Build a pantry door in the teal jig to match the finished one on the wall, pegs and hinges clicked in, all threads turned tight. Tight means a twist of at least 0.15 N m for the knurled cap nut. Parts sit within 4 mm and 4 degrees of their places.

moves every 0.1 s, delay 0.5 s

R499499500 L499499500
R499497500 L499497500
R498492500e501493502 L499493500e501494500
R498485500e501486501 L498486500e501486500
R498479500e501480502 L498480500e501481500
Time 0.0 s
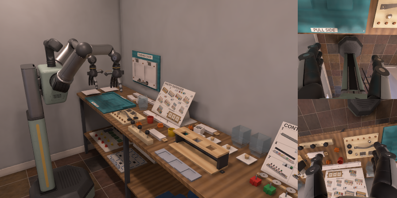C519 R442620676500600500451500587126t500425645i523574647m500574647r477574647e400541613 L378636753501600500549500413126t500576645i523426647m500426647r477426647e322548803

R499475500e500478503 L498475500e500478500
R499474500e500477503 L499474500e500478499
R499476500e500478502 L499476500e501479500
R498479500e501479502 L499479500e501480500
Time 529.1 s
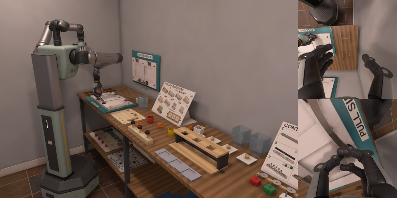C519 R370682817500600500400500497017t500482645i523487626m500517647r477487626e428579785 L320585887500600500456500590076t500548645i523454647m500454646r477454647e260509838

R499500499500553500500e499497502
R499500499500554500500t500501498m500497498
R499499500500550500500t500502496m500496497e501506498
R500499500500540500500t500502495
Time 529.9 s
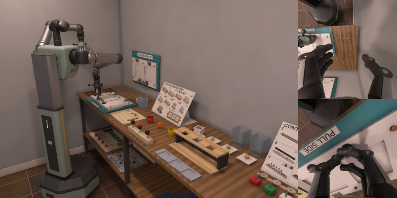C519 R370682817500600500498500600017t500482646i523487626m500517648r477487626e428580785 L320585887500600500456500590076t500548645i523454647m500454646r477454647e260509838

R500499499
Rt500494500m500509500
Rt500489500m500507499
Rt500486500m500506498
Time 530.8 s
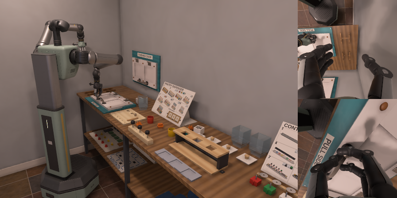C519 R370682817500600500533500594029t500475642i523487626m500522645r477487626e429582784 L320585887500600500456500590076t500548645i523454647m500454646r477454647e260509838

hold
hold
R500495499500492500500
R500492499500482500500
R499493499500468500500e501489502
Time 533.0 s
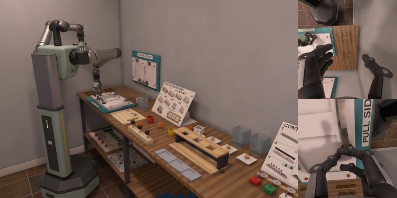C519 R370680817500600500421500438033t500474644i523487626m500525646r477487626e426568789 L320585887500600500456500590076t500548645i523454647m500454646r477454647e260509838

R499499499501446500500
R500499499500446500500e499498501
R500499499500446500500e500504500
R500500499500447500500
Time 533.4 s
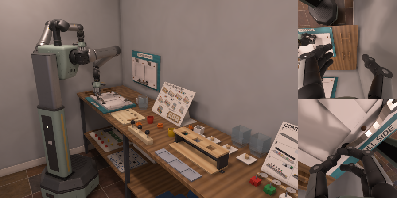C519 R370679817500600500489500401033t500474644i523487626m500525646r477487626e424563791 L320585887500600500456500590076t500548645i523454647m500454646r477454647e260508838

R500499499501446500500e500500500
R499499499501446500500e500501500
R499500498500447500500
R500499499500447500500e501504499
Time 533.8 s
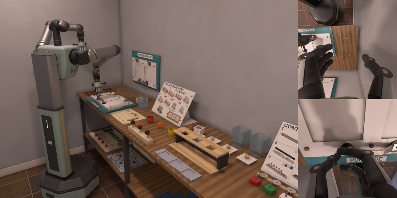C519 R370679817500600500564500423033t500474644i523487626m500525646r477487626e423562791 L320585887500600500456500590076t500548645i523454647m500454646r477454647e260509838

R500498500500447500500
R500500499500449500500
R499504499501461500500
R500507498500475500500
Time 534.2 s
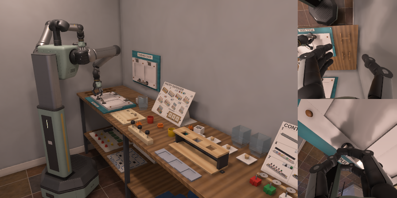C519 R370680817500600500600500493033t500474644i523487626m500525646r477487626e423562791 L320585887500600500456500590076t500548645i523454647m500454646r477454647e260508838

R499505499500488500500
hold
hold
hold
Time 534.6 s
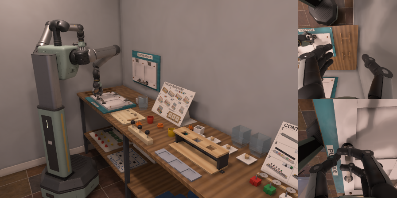C519 R370680817500600500577500564033t500474644i523487626m500525646r477487626e422562792 L320585887500600500456500590076t500548645i523454647m500454646r477454647e260509838

R500499499t500510501m500492501
hold
Rt500509500m500492500
Rm500494500
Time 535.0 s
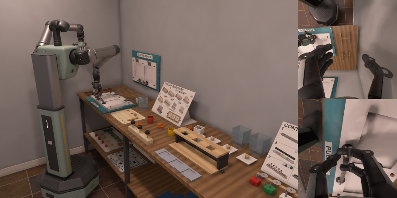C519 R370682817500600500566499575033t500474644i523487626m500525646r477487626e421562792 L320585887500600500456500590076t500548645i523454647m500454646r477454647e260509838

Rt500504499m500496499
Rt500505499m500494499
Rt500507498m500491498
Rt500509498m500489497
Rt500510497m500488496
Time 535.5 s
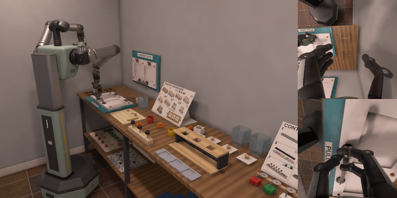C519 R370682817500600500566499575018t500482645i523487626m500517647r477487626e421562792 L320585887500600500456500590076t500548645i523454647m500454646r477454647e260509838

Rt500511496m500487495
Rm500486495
hold
R500500499500502500500
R500500499500510500500
R500499499500520500500
R500499499500534500500
R500500500500547500500
R500500499500552500500
R500499499500552500500
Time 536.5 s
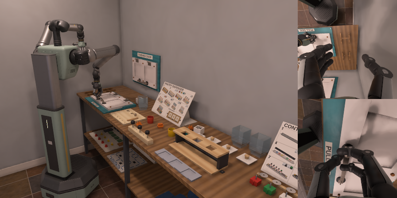C519 R370682817500600500568499573016t500483645i523487626m500516648r477487626e422562792 L320585887500600500456500590076t500548645i523454647m500454646r477454647e260509838

R500499499500553500500e504509497
R501500499500553500500
R501500499500553500500
R501499499500552500500
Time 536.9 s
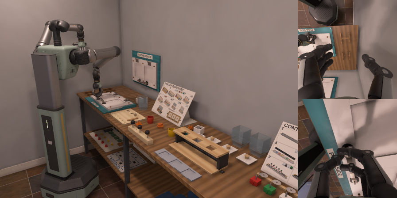C519 R370682817500600500597500525016t500483645i523487626m500516648r477487626e424567790 L320585887500600500456500590076t500548645i523454647m500454646r477454647e260509838

R501499499500553500500
R500499499500553500500
R500499499500552500500e501508498
R500499499499553500500
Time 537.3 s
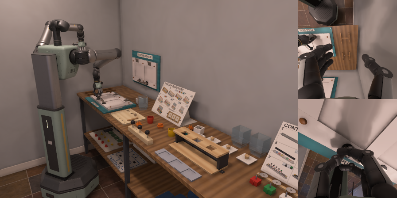C519 R370682817500600500591500458016t500483645i523487626m500516648r477487626e426570789 L320585887500600500456500590076t500548645i523454647m500454646r477454647e260509838

R500499499499552500500
R500499499500553500500
R500499499500553500500
R500499499500553500500e501504498
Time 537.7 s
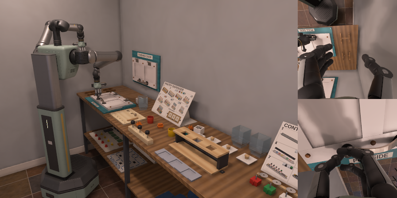C519 R370682817500600501534501406016t500483645i523487626m500516648r477487626e427575787 L320585887500600500456500590076t500548645i523454647m500454646r477454647e260509838

R500499499500553500500e499494502
R500499499500552500500
R500499499500552500500e500504499
R499499499500553500500e499497502
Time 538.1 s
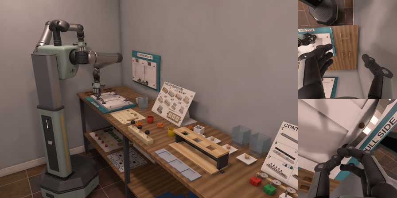C519 R370682817500600500457500410016t500483645i523487626m500517648r477487626e428579785 L320585887500600500456500590076t500548645i523454647m500454646r477454647e260509838

R499499499500553500500e499497502
R499499499500553500500
R499499499500553500500e499500501
R499499499500553500500e500494502
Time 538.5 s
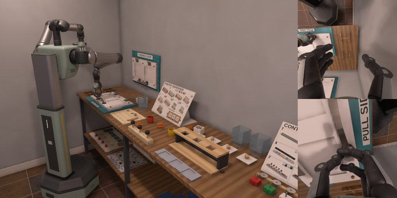C519 R370682817500600500405500467016t500483645i523487626m500517648r477487626e429580785 L320585887500600500456500590076t500548645i523454647m500454646r477454647e260509838

R499499499500553500500
R499499500500552501500
R500499500500552501500e501507497
R500499500500551500500
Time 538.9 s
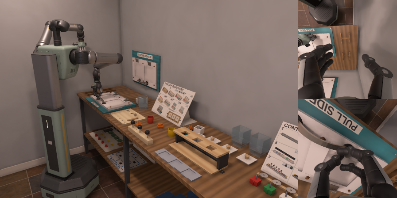C519 R370682817500600500410500545016t500483645i523487626m500517648r477487626e429581785 L320585887500600500456500590076t500548645i523454647m500454646r477454647e260509838

R500499499500541500500
R500499499500528500500
R500499499500514500500
hold
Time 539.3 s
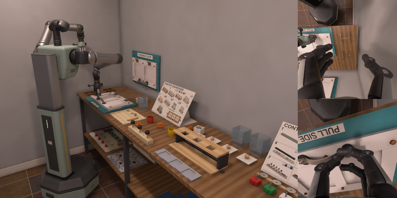C519 R370682817500600501479499598016t500483645i523487626m500517648r477487626e429582784 L320585887500600500456500590076t500548645i523454647m500454646r477454647e260509838

hold
R500499500500500500500t500489500m500508500
Rt500487499
Rt500488498m500508499
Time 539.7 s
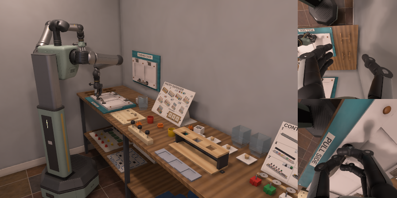C519 R370682817500600500531500595016t500483645i523487626m500517648r477487626e429584783 L320585887500600500456500590076t500548645i523454647m500454646r477454647e260509838

Rt500489499m500507500
Rt500497500m500502500
Rt500501501
Rt500504501m500499500
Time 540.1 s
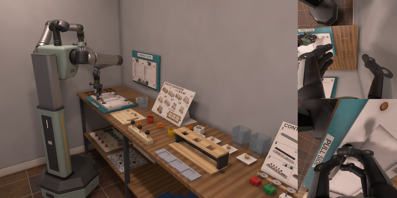C519 R370682817500600500533500594025t500478645i523487626m500520648r477487626e429584783 L320585887500600500456500590076t500548645i523454647m500454646r477454647e260509838

Rm500499499
hold
hold
R500495499500492500500e499488504
R500491498500482500500e497479507
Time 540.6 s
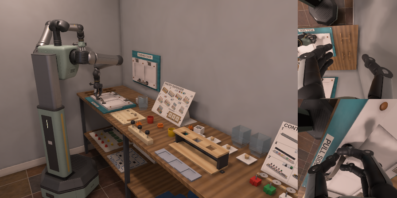C519 R370682817500600500533500594037t500471645i523487626m500525647r477487626e429584783 L320585887500600500456500590076t500548645i523454647m500454646r477454647e260509838

R499493498500467499500e497481507
R499497499500454500500e497488505
R499499499500448500500
R500499499500447500500
R500500499500446500500e496490505
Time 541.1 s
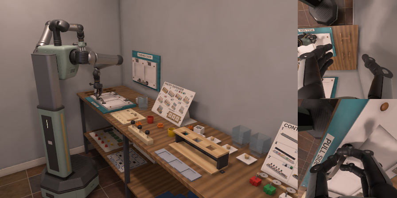C519 R370681817500600500528500596033t500474645i523487626m500524646r477487626e429582784 L320585887500600500456500590076t500548645i523454647m500454646r477454647e260509838

R500499499501446500500e499492502
R500499499501446500500
R499499499500446500500
R499499499500447500500
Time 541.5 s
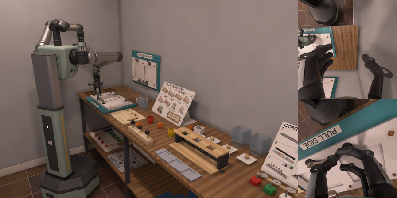C519 R370679817500600500459500591033t500474645i523487626m500524646r477487626e428575786 L320585887500600500456500590076t500548645i523454647m500454646r477454647e260509838

R500500499500447500500
R500499499500447500500e496490505
R499499499501447500500
R499499499501447500500
